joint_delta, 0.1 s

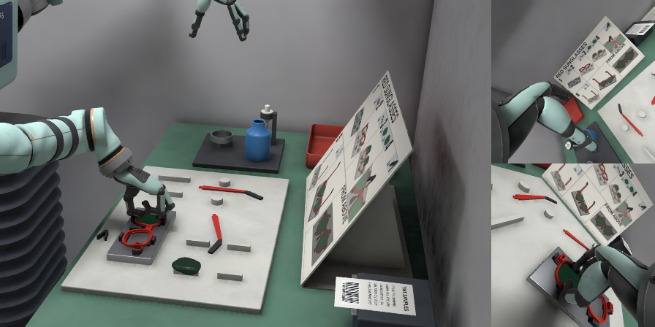R joints 59 62 -72 122 55 -86 111, 466 -186 851, 1 -1 -100, 100 -3 1, 11, tips 14 23 90, 14 56 90, 5 37 62. L joints 107 43 -67 90 105 -107 104, 556 34 1156, 0 0 -100, -100 0 0, 81, tips 13 10 103, 18 -89 104, 3 -90 105. Torso joints 246. Base. Camera 766 -1260 1472, -10 90 -41, 99 13 3

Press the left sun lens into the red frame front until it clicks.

R493493495488489508496501t500500501i499500501m500500500 L500498500495499500497500
